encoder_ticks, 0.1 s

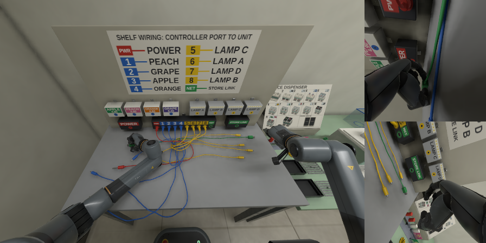R joints -19 37 28 121 -148 57 154, 482 -466 141, 27 -53 -81, 96 22 18, 16, tips 17 24 108, 26 68 109, 6 44 75, -13 40 67. L joints 17 26 -45 83 -37 -91 52, 562 294 6, -3 77 -64, -94 -24 -25, 7, tips 15 -29 107, 25 -61 109, 6 -44 75, -13 -40 67. Torso joints 702. Base. Camera 131 -3 621, 72 -2 -70, -3 -100 0
1831,2475,2365,3428,359,2697,3803,16,17,24,108,26,68,109,6,44,75,-13,40,67,2244,2340,1540,2992,1624,1018,2635,7,15,-29,107,25,-61,109,6,-44,75,-13,-40,67,702,0,0,2048

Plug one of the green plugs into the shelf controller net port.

1833,2475,2364,3427,358,2699,3804,16,17,24,108,26,68,109,6,44,74,-13,41,66,2242,2340,1539,2988,1625,1021,2639,2,17,-31,107,25,-56,109,6,-44,75,-13,-41,67,702,0,0,2048
